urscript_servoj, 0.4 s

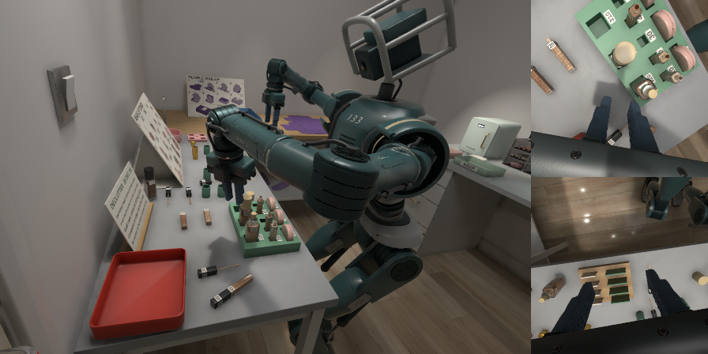R joints 105 81 -78 127 109 -110 30, 309 -330 1031, 0 0 -100, -34 94 0, 68. L joints 100 47 -95 105 108 -87 114, 423 166 952, -13 -16 -98, -83 55 2, 23. Torso joints 336. Base. Camera 404 765 1305, -8 -90 -43, -99 4 11
servoj([1.8316, 1.4144, -1.3610, 2.2200, 1.9025, -1.9124, 0.5242]) # right
rq_move(98) # right
servoj([1.7436, 0.8165, -1.6497, 1.8256, 1.8934, -1.5259, 1.9934]) # left
rq_move(202) # left
set_torso([0.336])
set_base([0.000, 0.000, 0.0000])

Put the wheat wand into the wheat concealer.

servoj([1.8339, 1.4116, -1.3592, 2.2179, 1.9052, -1.9162, 0.5261]) # right
servoj([1.6060, 0.7999, -1.6667, 1.3757, 2.0157, -1.7069, 1.1669]) # left
set_torso([0.335])
